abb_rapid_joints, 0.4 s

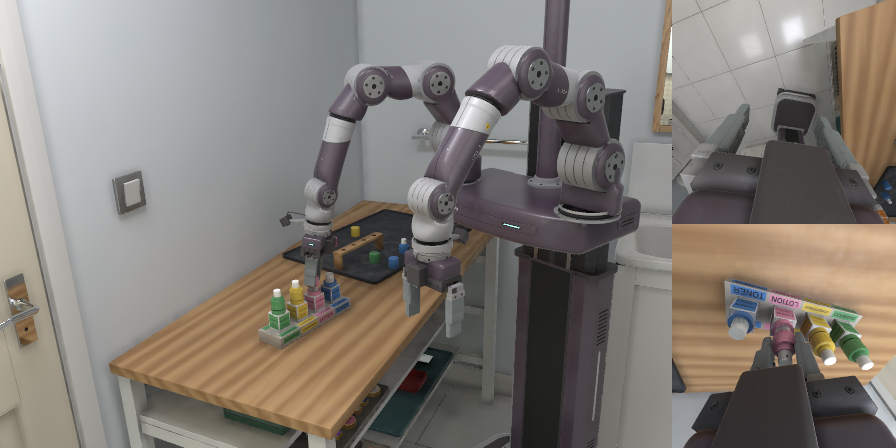R joints 17 25 50 85 -16 12 -131, 429 -313 113, 12 -10 -99, 76 64 3, 31. L joints -2 27 31 83 0 39 2, 482 173 212, 0 0 -100, 0 -100 0, 94. Torso joints 803. Base. Camera 1182 909 742, -53 -78 -32, -82 58 -5
T_ROB_R: MoveAbsJ [16.8,25.0,50.3,84.6,-16.3,12.0,-131.1], vmax, fine, tool0;
T_ROB_R: g_MoveTo 30.9;
T_ROB_L: MoveAbsJ [-2.2,26.7,30.8,83.4,-0.1,39.2,2.3], vmax, fine, tool0;
T_ROB_L: g_MoveTo 94.0;
Set_torso [802.6];
Set_base [0.0,0.0,0.0];

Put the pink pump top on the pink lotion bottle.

T_ROB_R: MoveAbsJ [16.8,25.4,50.7,84.1,-16.8,11.7,-130.5], vmax, fine, tool0;
T_ROB_R: g_MoveTo 45.9;
Set_base [0.0,0.1,0.0];
